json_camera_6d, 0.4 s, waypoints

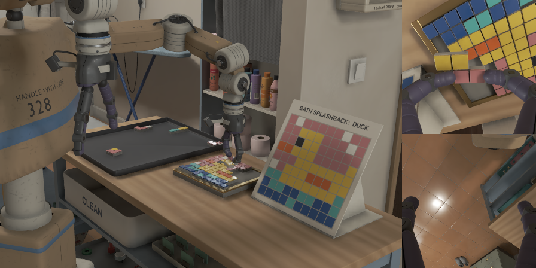R -186 -1 1039, -2 95 32, 25 -30 92, 126, tips 0 -74 146, 0 74 147. L 91 78 1702, -1 95 31, -31 -30 90, 32, tips 0 25 130, 0 -24 131. Base. Camera 688, 1 -95 -32
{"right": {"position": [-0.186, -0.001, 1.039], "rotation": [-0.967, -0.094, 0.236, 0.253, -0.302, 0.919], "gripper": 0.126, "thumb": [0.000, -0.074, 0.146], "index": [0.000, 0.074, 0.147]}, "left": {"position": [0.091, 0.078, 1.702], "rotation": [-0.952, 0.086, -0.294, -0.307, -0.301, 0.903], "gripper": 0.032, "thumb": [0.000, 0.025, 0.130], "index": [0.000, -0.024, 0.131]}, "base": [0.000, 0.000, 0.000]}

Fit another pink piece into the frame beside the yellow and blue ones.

{"right": {"position": [-0.186, 0.000, 1.039], "rotation": [-0.967, -0.093, 0.236, 0.253, -0.302, 0.919], "gripper": 0.126, "thumb": [0.000, -0.074, 0.146], "index": [0.000, 0.074, 0.147]}, "left": {"position": [0.104, 0.087, 1.733], "rotation": [-0.820, 0.166, -0.548, -0.572, -0.257, 0.779], "gripper": 0.018, "thumb": [0.000, 0.020, 0.128], "index": [0.000, -0.015, 0.127]}, "base": [0.000, 0.000, 0.000]}
